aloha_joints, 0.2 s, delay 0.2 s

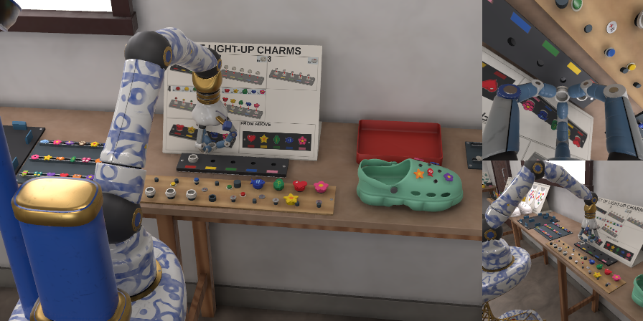R joints 9 38 -2 89 2 53 -113, 567 -92 49, -1 1 -100, -18 98 1, 21, tips 0 -19 132, 16 9 132, -16 9 132. Torso joints 451. Base. Camera -1129 -495 1236, 80 15 -58, 16 -99 -4
[0.157, 0.669, -0.039, 1.552, 0.040, 0.929, -1.964, 0.15, 0.000, -0.019, 0.132, 0.016, 0.009, 0.132, -0.016, 0.009, 0.132, 0.451, 0.000, 0.000, 0.000]

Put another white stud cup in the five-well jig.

[0.161, 0.698, -0.035, 1.577, 0.040, 0.874, -1.965, 0.13, 0.000, -0.017, 0.131, 0.015, 0.007, 0.132, -0.014, 0.008, 0.131, 0.451, 0.000, 0.000, 0.000]
